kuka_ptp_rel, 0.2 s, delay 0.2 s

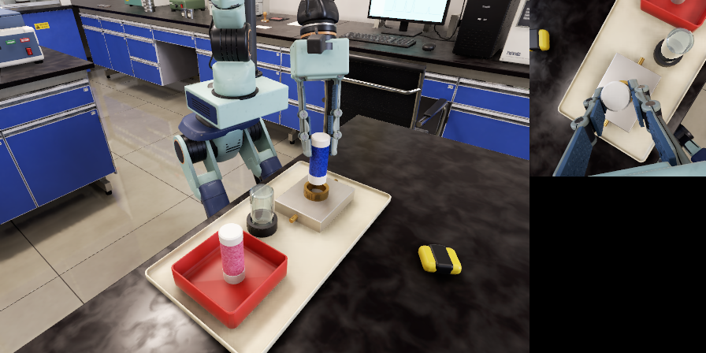R joints 43 14 38 114 -29 38 -135, 524 -128 148, 32 -20 -93, -54 -84 -1, 34. Torso joints 310. Camera 905 -546 445, -67 50 -55, 61 79 -1

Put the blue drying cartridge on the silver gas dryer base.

PTP_REL {A1 -0.67, A2 0.71, A3 -0.63, A4 0.56, A5 -1.27, A6 -0.99, A7 1.26}
GRIP(0.0)
